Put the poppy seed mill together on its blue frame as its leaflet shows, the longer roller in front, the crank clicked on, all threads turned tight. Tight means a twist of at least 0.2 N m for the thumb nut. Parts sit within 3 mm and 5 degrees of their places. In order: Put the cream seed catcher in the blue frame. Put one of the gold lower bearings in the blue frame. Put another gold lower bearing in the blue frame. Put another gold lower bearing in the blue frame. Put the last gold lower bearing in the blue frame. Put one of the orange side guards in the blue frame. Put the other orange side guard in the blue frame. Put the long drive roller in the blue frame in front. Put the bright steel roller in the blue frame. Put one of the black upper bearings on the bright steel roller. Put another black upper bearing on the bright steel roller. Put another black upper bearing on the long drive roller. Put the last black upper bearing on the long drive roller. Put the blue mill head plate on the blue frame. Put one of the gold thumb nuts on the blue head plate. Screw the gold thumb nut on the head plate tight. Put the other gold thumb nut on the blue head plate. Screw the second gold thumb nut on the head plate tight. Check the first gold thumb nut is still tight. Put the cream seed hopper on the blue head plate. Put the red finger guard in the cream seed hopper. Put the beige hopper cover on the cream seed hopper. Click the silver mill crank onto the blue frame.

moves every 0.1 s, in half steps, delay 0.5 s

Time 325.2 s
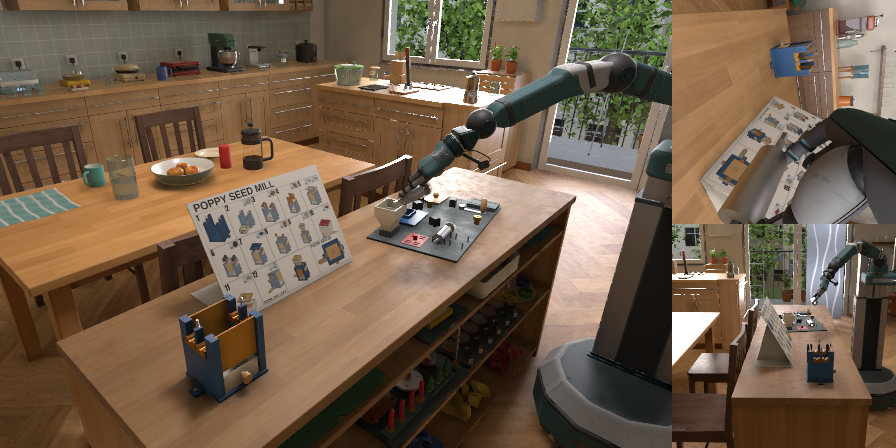C525 R550610541453578542433500426047t516506626i517589628m506546562e677537557

B573500500
B573500500
Rt500519499 B573500500
B572500500
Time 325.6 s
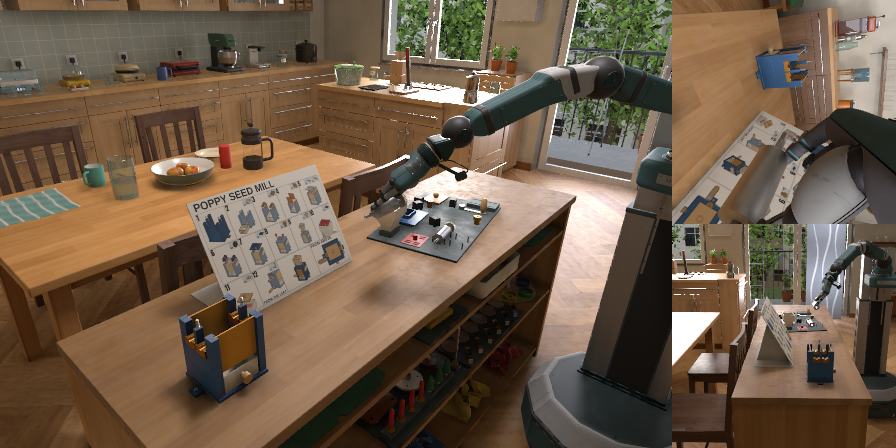C525 R530610519453578542433500426047t516506626i517589628m506546562e657537535

B570500500
B568500500
B566500500
B564500500
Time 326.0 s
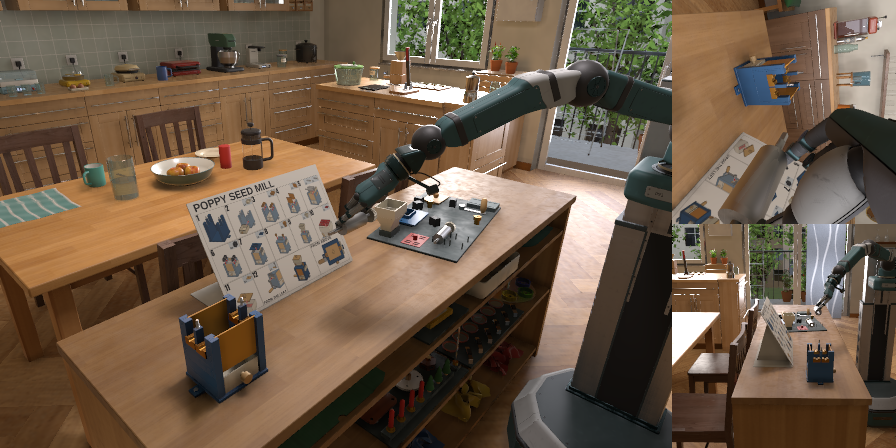C525 R508610495453578542433500426047t516506626i517589628m506546562e635537511

B561500500
B557500500
B553500500
B549500500
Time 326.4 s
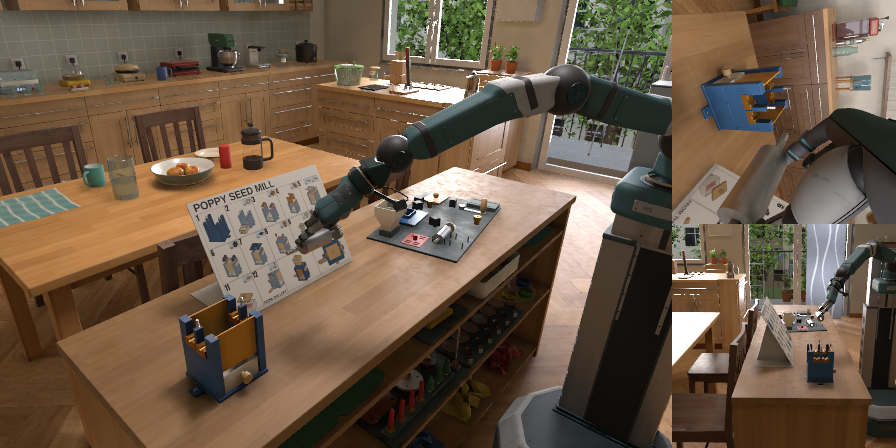C525 R487610472453578542433500426047t517506626i517589628m506546562e614537488

B545500500
B540500500
B534500500
B528500500
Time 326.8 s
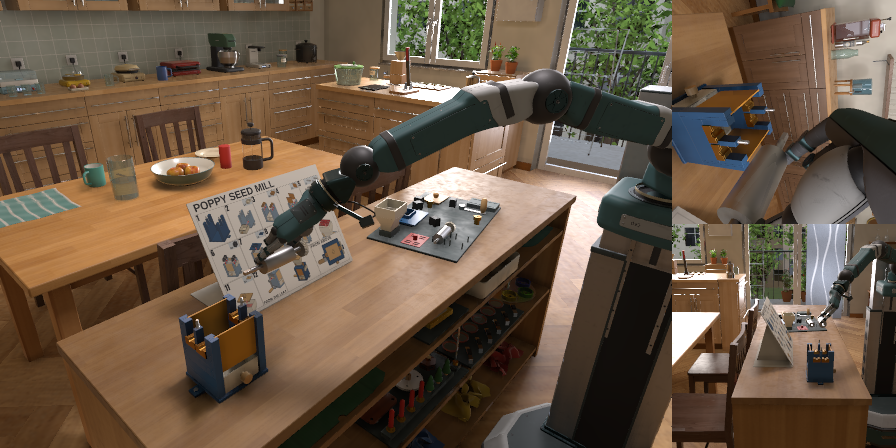C525 R470610453453578542433500426047t517506626i517589628m506546562e596537468

B523500500
B518500500
B512500500
B506500500
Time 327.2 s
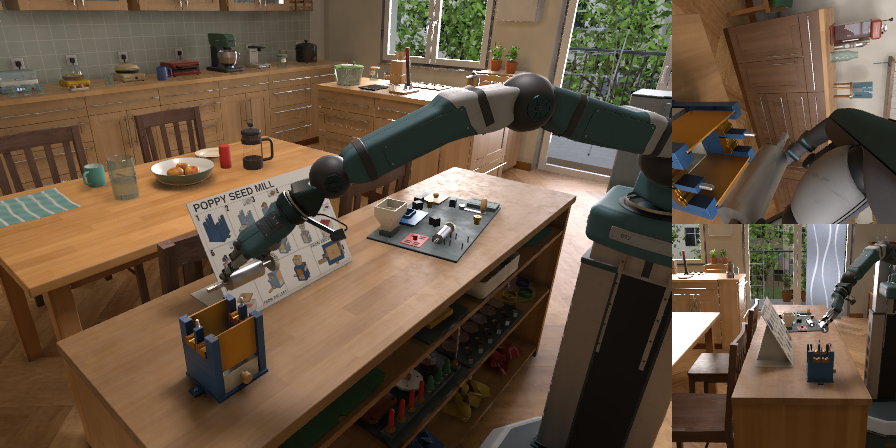C525 R457610439453578542433500426047t517506626i517589628m506546562e582537453

hold
hold
Rt498520499
hold
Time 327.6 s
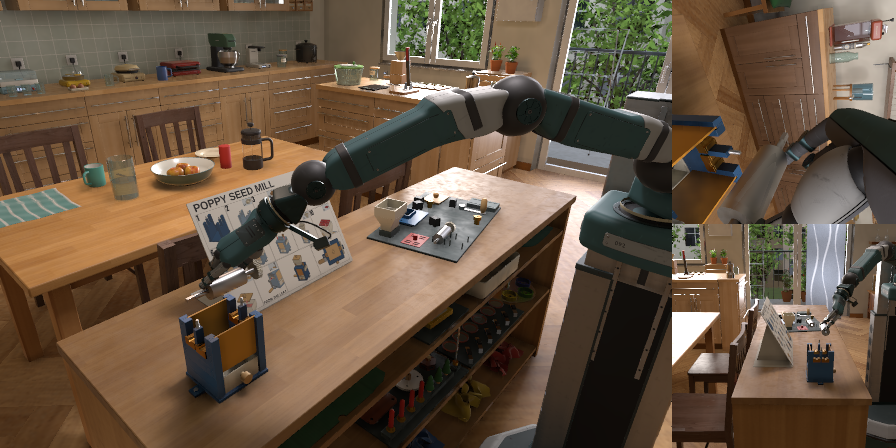C525 R450610432453578542433500426047t517506626i517589628m506546562e575537446

hold
hold
R508516503
R511536506
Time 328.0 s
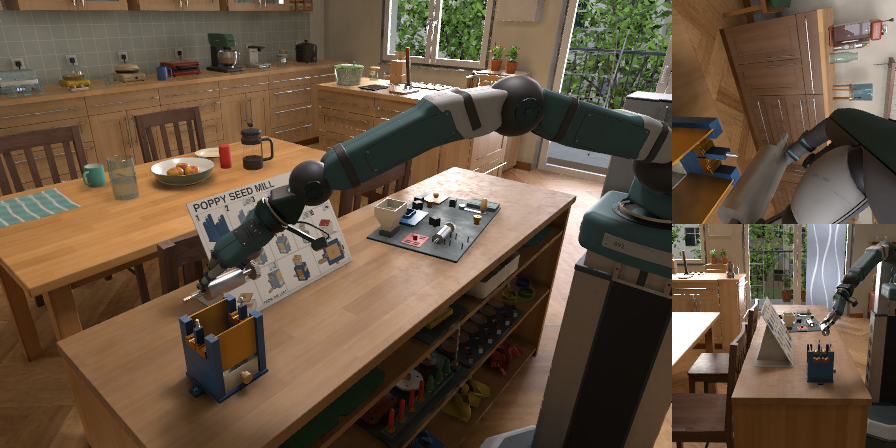C525 R450609431453578542433500426047t517506626i517589628m506546562e574537444

R511552508500502500500
R507556507
R505550505
R502534500500500500500
R502514498
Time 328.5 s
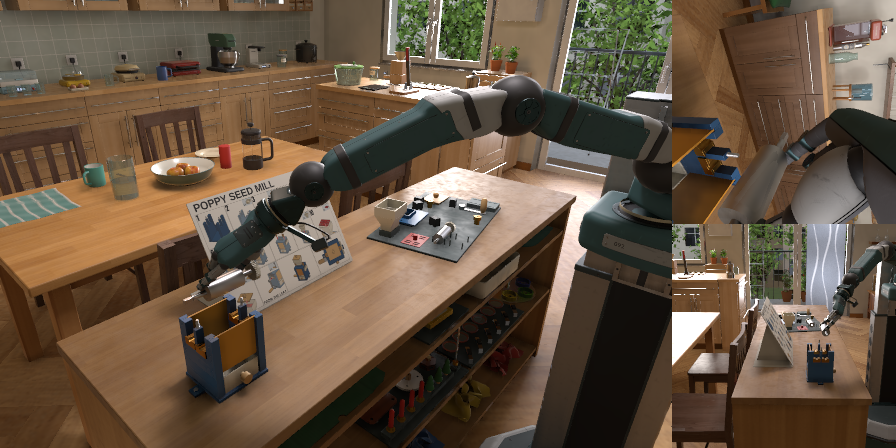C525 R450611431453578542433500426047t516506626i517589628m506546562e574537444

hold
hold
R502496500
hold
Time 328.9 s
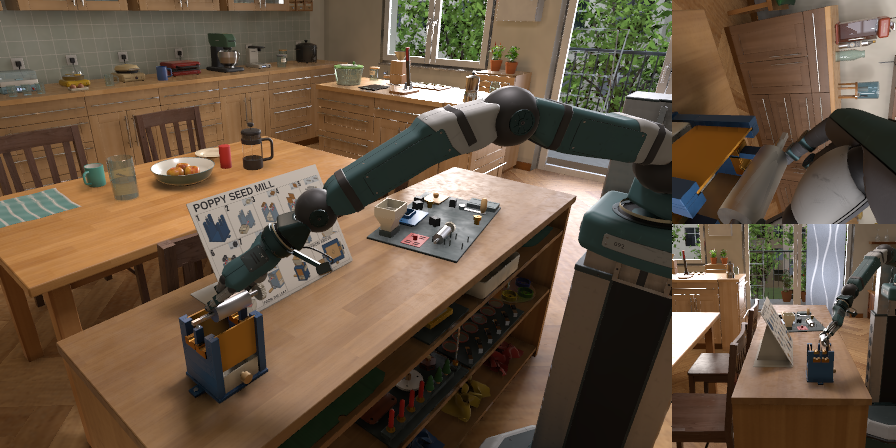C525 R452623433454578542433500426047t516506626i517589628m506546562e573542445

R493496495500500498500
R487494490
R491496491
R499496496
hold
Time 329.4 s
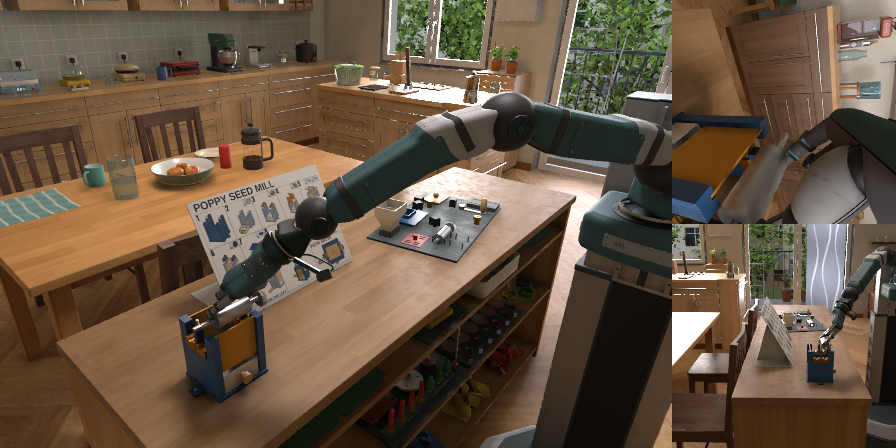C525 R452626433454578542433500426047t516506626i517589628m506546562e572544445

hold
hold
hold
hold
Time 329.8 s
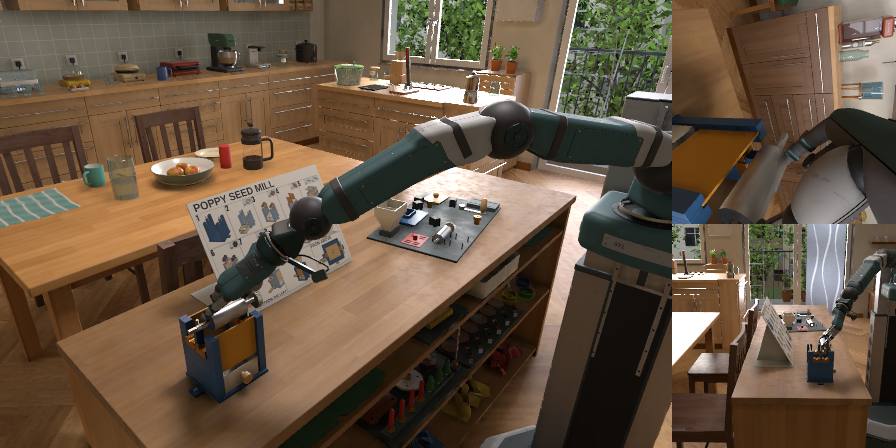C525 R450626431454578542433501426047t516506626i517589628m506546562e572547444

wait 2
R500514498502498500500
R500530498
R502530500
R502514500
R502506498
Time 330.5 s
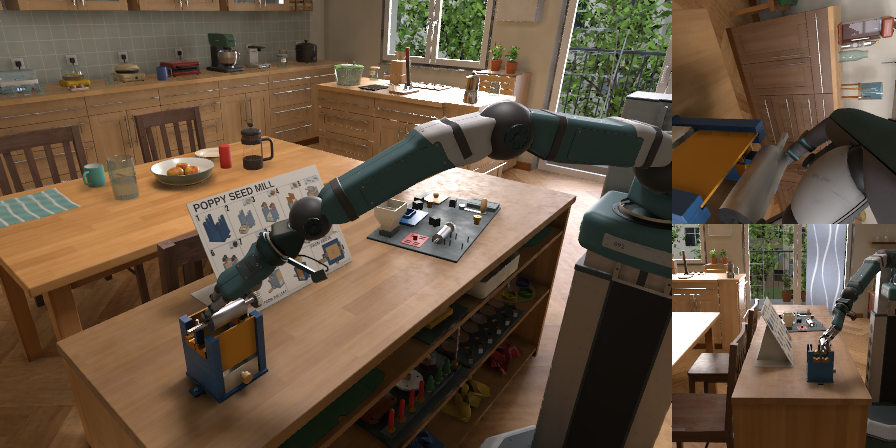C525 R450626431454578542433500426047t516506626i517589628m506546562e572547444

R502502498
hold
R502498500
R504496503
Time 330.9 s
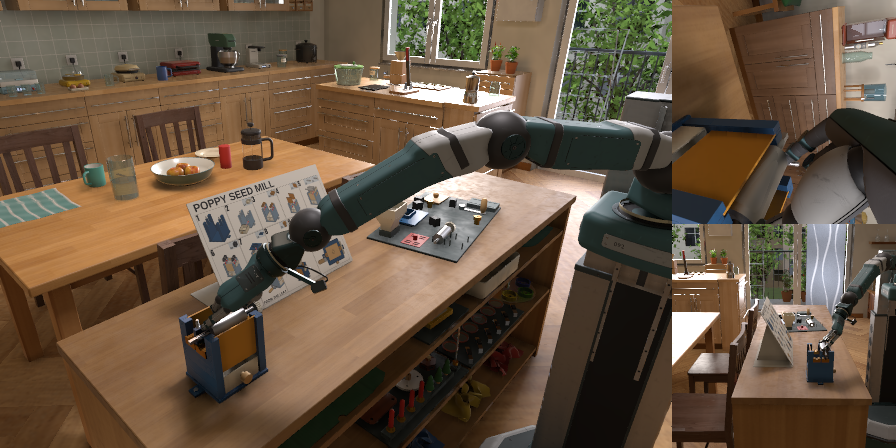C525 R450631431454578542433501425047t516506626i517589628m506546562e571551444

R504498503
hold
R500498498
R500500498
